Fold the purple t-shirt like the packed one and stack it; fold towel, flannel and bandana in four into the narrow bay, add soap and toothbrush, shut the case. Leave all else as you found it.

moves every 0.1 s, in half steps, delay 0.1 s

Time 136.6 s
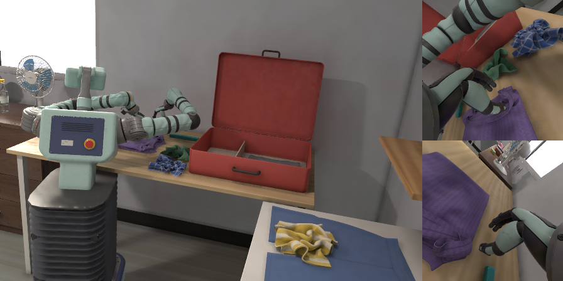C518 R436663808500600500415500552039t512514604i518565605m504566605e485636733 L421663751499600500400499495039t513487605i518435605m503435605e327636761

B499497502
B495488507
B490477514
R507498495 B485466521
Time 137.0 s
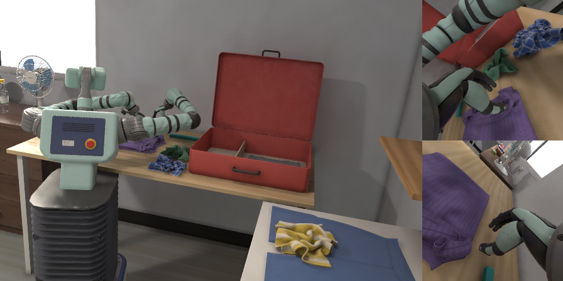C518 R436663808501600500414501551039t512514604i518565605m504566605e487636733 L422663751500600500400500494039t513487605i518435605m503435605e329636760

B481456526
B478449530
B476445533
B476444534
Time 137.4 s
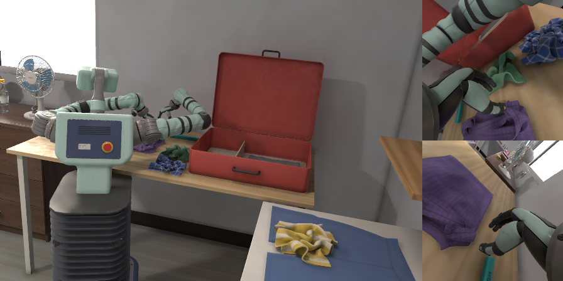C518 R445663806500600500410500544039t512514604i518565605m504566605e499636736 L436663748499600500401499485039t513487605i518435605m503435605e340636750

B477445533
B479450530
B482458526
B486467520
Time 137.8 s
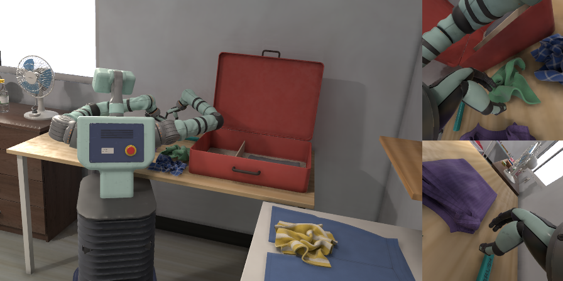C518 R454663806500600500406500535039t512514604i518565605m504566605e515636741 L451664746499600500403499476039t513487605i518435605m503435605e355636739

B491478513
B496491506
hold
hold
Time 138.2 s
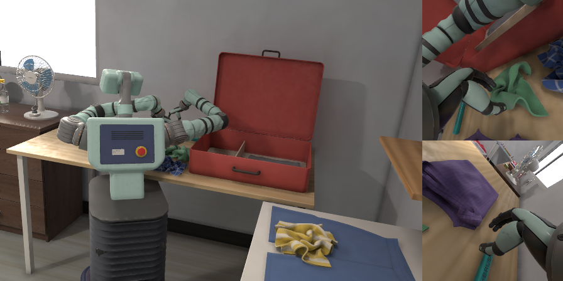C518 R457663806500600500405500531039t512514604i518565605m504566605e521636744 L455664747499600500404499472039t513487605i518435605m503435605e361636735

hold
hold
hold
hold
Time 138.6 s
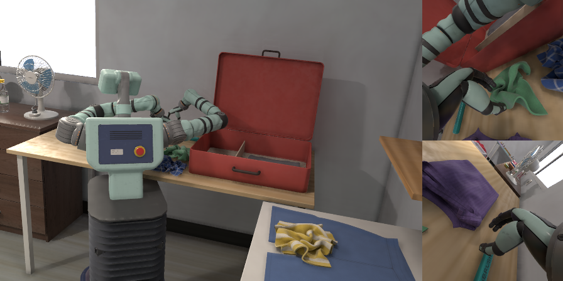C518 R457663806500600500405500531039t512514604i518565605m504566605e522636744 L455663746499600500404499473039t513487605i518435605m503435605e362636735

hold
hold
hold
R482496500 L475496502500486500500
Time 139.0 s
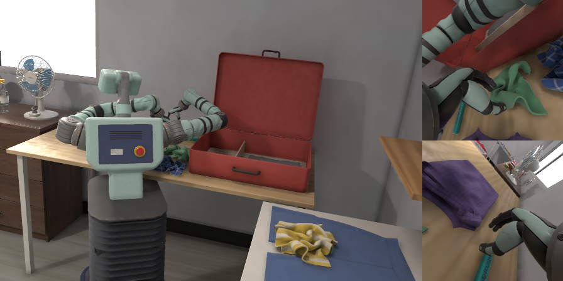C518 R457663806500600500405500531039t512514604i518565605m504566605e522636744 L455663747499600500404499472039t513487605i518435605m503435605e362636735

R462494505 L450494510500472500500
R452492507 L439494514500466500500
R454492506500498500500 L440494513500466500500
R456494505 L443494510500466500500
